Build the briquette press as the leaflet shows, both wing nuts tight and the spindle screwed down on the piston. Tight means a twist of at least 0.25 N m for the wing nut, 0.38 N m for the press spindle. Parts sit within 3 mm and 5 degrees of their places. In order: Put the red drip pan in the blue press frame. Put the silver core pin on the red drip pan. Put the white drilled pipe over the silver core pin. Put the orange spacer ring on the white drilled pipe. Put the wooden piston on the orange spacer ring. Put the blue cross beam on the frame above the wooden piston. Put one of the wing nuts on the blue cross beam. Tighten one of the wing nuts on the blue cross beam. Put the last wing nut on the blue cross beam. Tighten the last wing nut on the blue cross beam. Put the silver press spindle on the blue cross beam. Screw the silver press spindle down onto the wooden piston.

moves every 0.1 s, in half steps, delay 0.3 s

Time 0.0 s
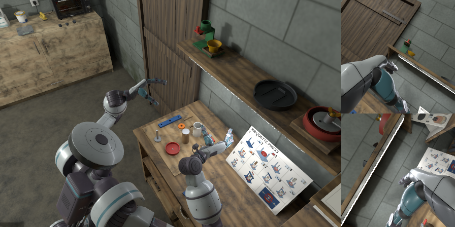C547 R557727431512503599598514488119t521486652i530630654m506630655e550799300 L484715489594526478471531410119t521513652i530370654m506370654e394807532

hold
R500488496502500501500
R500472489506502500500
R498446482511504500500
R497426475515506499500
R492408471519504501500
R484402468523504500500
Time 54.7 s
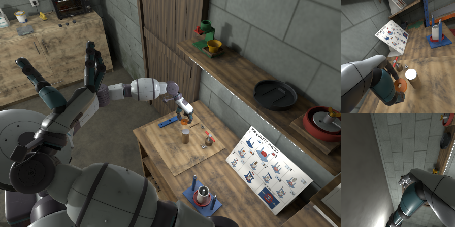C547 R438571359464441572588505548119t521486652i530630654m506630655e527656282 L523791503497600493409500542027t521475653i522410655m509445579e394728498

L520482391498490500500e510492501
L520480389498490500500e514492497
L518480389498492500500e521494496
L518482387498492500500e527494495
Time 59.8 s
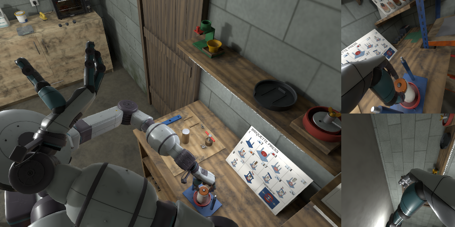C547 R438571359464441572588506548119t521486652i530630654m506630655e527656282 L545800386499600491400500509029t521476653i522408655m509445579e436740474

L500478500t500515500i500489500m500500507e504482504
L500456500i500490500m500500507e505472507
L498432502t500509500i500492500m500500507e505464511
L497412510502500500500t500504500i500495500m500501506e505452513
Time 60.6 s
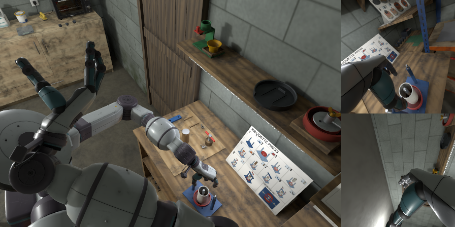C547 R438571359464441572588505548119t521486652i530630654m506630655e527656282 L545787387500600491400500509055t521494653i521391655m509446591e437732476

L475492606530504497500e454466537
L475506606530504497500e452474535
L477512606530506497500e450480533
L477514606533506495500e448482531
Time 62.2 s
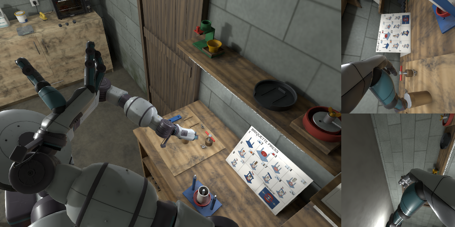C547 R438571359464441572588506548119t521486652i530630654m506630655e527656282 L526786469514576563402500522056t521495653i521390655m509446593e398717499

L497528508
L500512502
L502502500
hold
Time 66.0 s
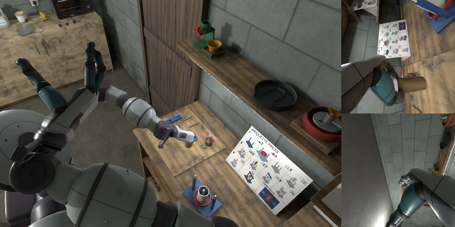C547 R438571359464441572588506548119t521486652i530630654m506630655e527656282 L528784467525570567406501534027t521475653i522411654m509444579e397716499

L517444397500522502500e550476485
L517444399500522500500e550474483
L517446399498522500500e554472480
L517446397498520500500e557470478
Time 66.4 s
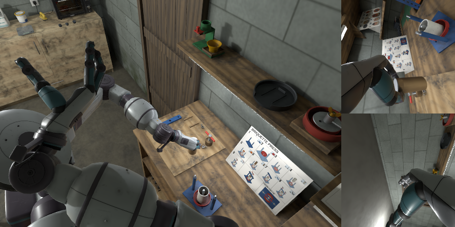C547 R438571359464441572588506548119t521486652i530630654m506630655e527656282 L532772443535571562413501549027t521475653i522411654m509444579e406711497

L517446397500520500500e559470474
L519448395500522500500e561472470
L519456393498522500500e562474466
L520466391498522502500e564480463
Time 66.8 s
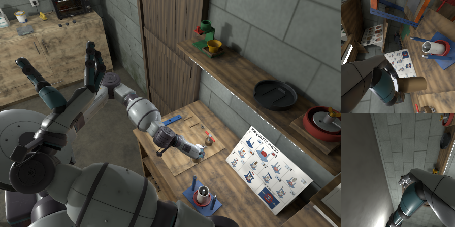C547 R438571359464441572588506548119t521486652i530630654m506630655e527656282 L536761423544571556421501561027t521475653i522411654m509444579e417706493

L519484393500518500500e567492457
L517518399500514500500e567514455
L512556423498510500500e552540463
L506584460e526558479
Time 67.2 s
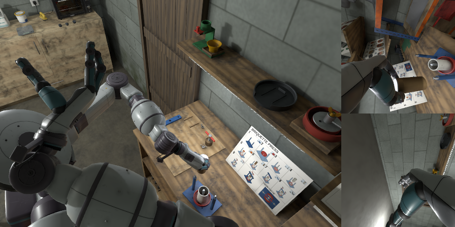C547 R438571359464441572588506548119t521486652i530630654m506630655e527656282 L540752403551571549430501571027t521475653i522411654m509444579e430701486

L503586490e505560490
L498570502e496548496
L498542502
L498524500
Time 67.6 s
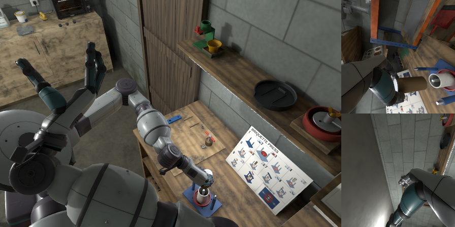C547 R438571359465441572588506548119t521486652i530630654m506630655e527656282 L544758385554571545436500577027t521475653i522411654m509444579e440707479

hold
hold
hold
hold
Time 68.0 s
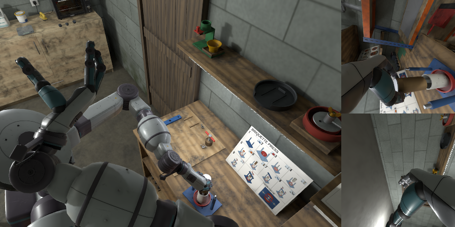C547 R438571359464441572588506548119t521486652i530630654m506630655e527656282 L544771385555571544436501577027t521475653i522411654m509444579e440714478

Lt503477496
L498500500
L496502496502500498500
L495506491502500496500
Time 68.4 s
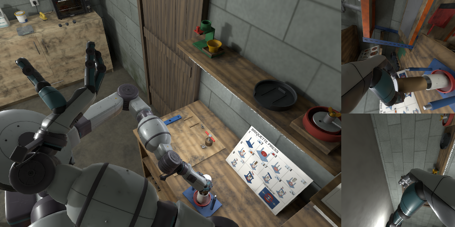C547 R438571359464441572588506548119t521486652i530630654m506630655e527656282 L544771385555571544436501577027t521475653i522411654m509444579e440714478

L495508491505500494500
L494510495
L496510498502500496500
L498512498
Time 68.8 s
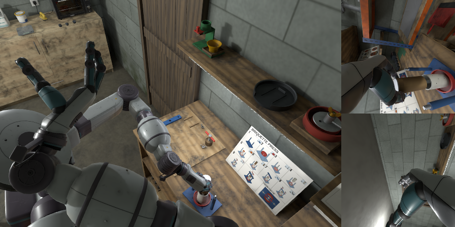C547 R438571359464441572588506548119t521486652i530630654m506630655e527656282 L543772384556570545437501577027t522475653i522411654m509444579e440715478

L500512498
L500512500
L500512500
L500512500
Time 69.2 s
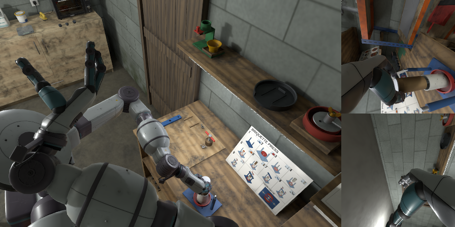C547 R438571359464441572588506548119t521486652i530630654m506630655e527656282 L543774384557568546437501577027t522475653i522411654m509444579e440718477

L500510500
L500510500
L500510500
hold
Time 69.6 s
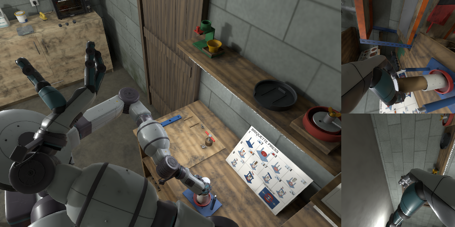C547 R438571359464441572588506548119t521486652i530630654m506630655e527656282 L543777384557568546437501577027t522475653i522411654m509444579e440720477

hold
hold
L498512500
L498528500e500512498
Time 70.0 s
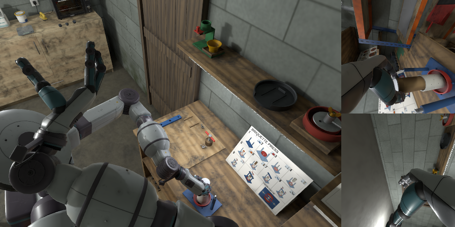C547 R438571359464441572588506548119t521486652i530630654m506630655e527656282 L543778384557568546437501577027t522475653i522411654m509444579e440721477

L500542500
L502544500
L500544500
L498544500
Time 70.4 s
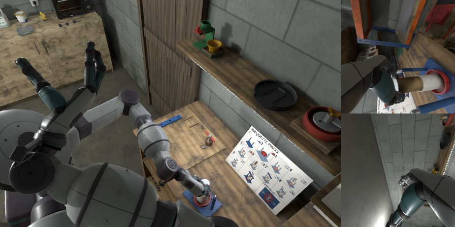C547 R438571359464441572588506548119t521486652i530630654m506630655e527656282 L543781384557568546437501577027t522475653i522411654m509444579e440722477

L498540500
L500534500t501477495
L500520498
hold
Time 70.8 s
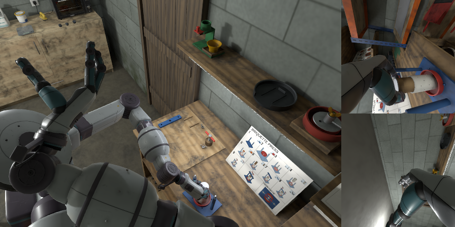C547 R438571359464441572588506548119t521486652i530630654m506630655e527656282 L543791384557568546437501577027t522475653i522411654m509444579e439728476

L498500500
L498500500
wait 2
L500502500t501488498i502512498
Lt501500500i500501500
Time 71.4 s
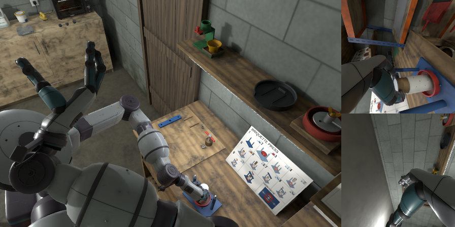C547 R438571359464441572588506548119t521486652i530630654m506630655e527656282 L543795384557568546437501577027t522475653i522411654m509444579e438732475

L500502500t500501500i500499500
hold
L500500500t500501500
L500498500i500500499e504490500
L500494500t501505500i500496500m500500501e504488500
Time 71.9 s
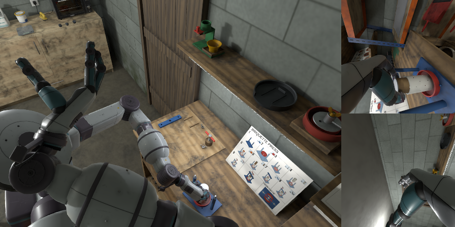C547 R438571359464441572588506548119t521486652i530630654m506630655e527656282 L543795384557568546437501577030t521477653i522409655m509444579e438732475

L500490500t500507500i499492500m500501506
L500476500t500505500m500502509
L500456502t500501500i500497500m500502509
L497432512500498502500m500500507
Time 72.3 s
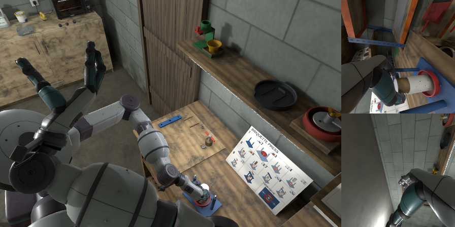C547 R438571359464441572588506548119t521486652i530630654m506630655e527656282 L543794384557568546437501577034t522480653i522406654m509444579e439731475

L493420525500492502500m500499505e494442519
L489426551496482504500e481448526
L480450574493472507500e471464529
L477478582491464509500e469486527
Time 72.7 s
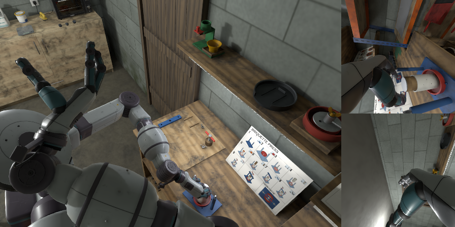C547 R438571359464441572588506548119t521486652i530630654m506630655e527656282 L543785385557568547436501577038t522483653i521401655m509446590e439726476

L484490575491462507500
L487502567491462507500
L488506561491462507500m500500501
L488508559491462507500
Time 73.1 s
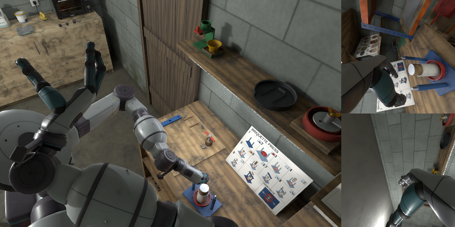C547 R438571359464441572588506548119t521486652i530630654m506630655e527656282 L538776399544573553422502563039t522482653i521401655m509445592e434719482

L488510559491460507500e489506505
L488514561489460505500e489506505
L488514561490462503500
L488516561490462503500
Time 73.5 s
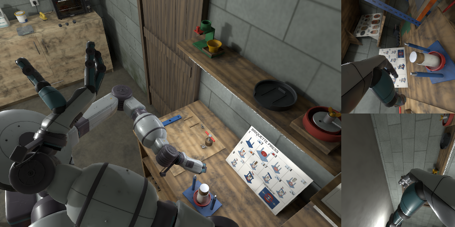C547 R438571359464441572588506548119t521486652i530630654m506630655e527656282 L535777412526578556409501540039t522482653i521401655m509445593e430721484

L488514561490462503500
L486516559490462503500
L486518559490462501500e481510506
L488516561490462499500e481508508
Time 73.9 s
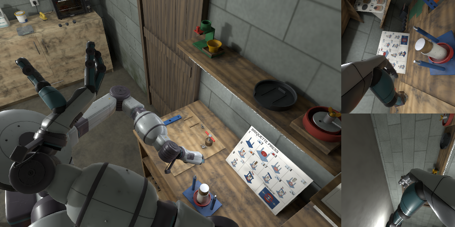C547 R438571359464441572588506548119t521486652i530630654m506630655e527656282 L532780423511583555402501518039t522482653i521401655m509445593e426723486

L488516561488462499500e479510508
L486520561488462499500e477516508
L487516563488462497500e477512508
L485518563490462497500
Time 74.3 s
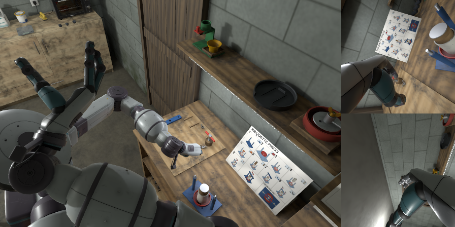C547 R438571359464441572588505548119t521486652i530630654m506630655e527655282 L528783434497587549400501491039t522482653i521401655m509445593e422725487

L483520563490462497500
L484516561490464495500
L483516563490462495500
L483518563491462493500e475510509
